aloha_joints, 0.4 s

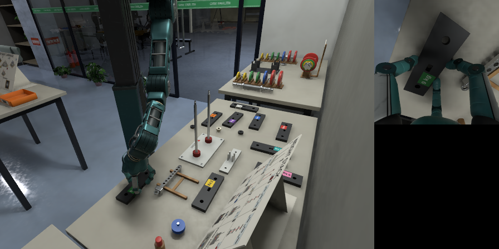R joints 99 35 40 -36 -93 -64, -51 -428 14, 0 0 -100, 85 -52 0, 56, tips 0 -50 152, 25 15 149, -26 15 149. Torso joints 708. Base. Camera 129 -1026 636, 3 86 -51, 100 -6 -4
[1.723, 0.617, 0.702, -0.634, -1.623, -1.108, 0.38, 0.000, -0.050, 0.152, 0.025, 0.015, 0.149, -0.026, 0.015, 0.149, 0.708, 0.000, 0.000, 0.000]

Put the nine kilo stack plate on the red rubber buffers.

[1.724, 0.576, 0.845, -0.638, -1.703, -1.169, 0.27, 0.000, -0.011, 0.140, 0.007, -0.002, 0.139, -0.010, -0.001, 0.140, 0.708, 0.000, 0.000, 0.000]
